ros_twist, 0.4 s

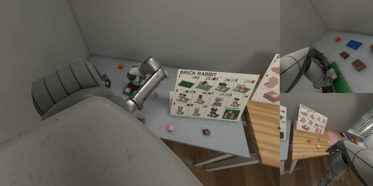R 589 -382 355, 0 0 -100, 100 -2 0, 104, tips 9 -10 133, 25 112 135, 7 113 135, -11 113 131. L 411 562 71, -1 1 -100, 50 -86 -1, 42, tips 14 -22 134, 25 -80 135, 7 -80 135, -11 -43 71. Base. Head 55 55. Camera 96 58 766, 33 47 -82, 82 -57 0

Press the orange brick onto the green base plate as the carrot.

right_twist: {linear: {x: 0.000, y: 0.000, z: 0.000}, angular: {x: 0.00, y: 0.00, z: 0.00}}
right_gripper: {position: 0.104}
right_thumb: {thumb_x: 0.000, thumb_y: 0.000, thumb_z: 0.000}
right_index: {index_x: 0.000, index_y: 0.000, index_z: 0.000}
right_middle: {middle_x: 0.000, middle_y: 0.000, middle_z: 0.000}
right_ring: {ring_x: 0.000, ring_y: 0.000, ring_z: 0.000}
left_twist: {linear: {x: 0.004, y: 0.088, z: 0.027}, angular: {x: -0.01, y: -0.02, z: -0.49}}
left_gripper: {position: 0.042}
left_thumb: {thumb_x: 0.000, thumb_y: 0.000, thumb_z: 0.000}
left_index: {index_x: 0.000, index_y: 0.000, index_z: 0.000}
left_middle: {middle_x: 0.000, middle_y: 0.000, middle_z: 0.000}
left_ring: {ring_x: 0.000, ring_y: 0.000, ring_z: 0.000}
cmd_vel: {linear: {x: 0.000, y: 0.000}, angular: {z: 0.000}}
head: {pan: 0.00, tilt: 0.00}
